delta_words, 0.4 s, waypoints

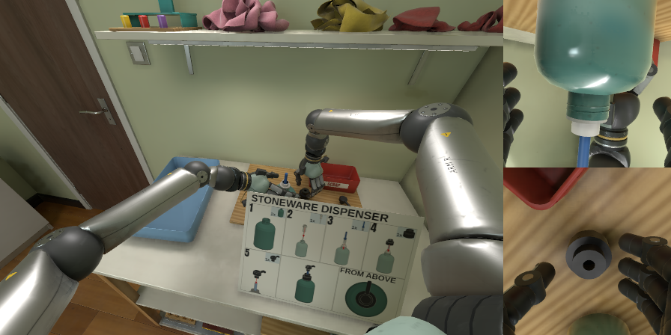R 230 559 575, 1 100 0, 59 -1 -80, 56, tips 0 -38 145, 23 35 147, 0 35 147, -23 36 147. L 111 466 480, 86 43 27, -31 2 95, 119, tips 0 70 145, 23 -67 147, 0 -67 147, -23 -67 147. Base. Head -20 38. Camera 624, 0 62 79, 100 0 0

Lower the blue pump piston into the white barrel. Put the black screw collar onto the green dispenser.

R left 1 down 25 near 1 tipaway 0 open 1t500500500i500500500m500500500r500500500 L right 4 down 65 tipaway 0 open 1t500500500i500499500m500498500r500500499 B500500500 E501500
